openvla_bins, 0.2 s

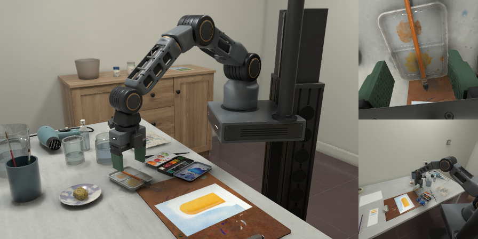R -148 124 937, 0 95 30, 67 -22 70, 71. Camera 469, 0 -95 -31

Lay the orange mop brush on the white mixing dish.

120 104 128 128 128 128 255
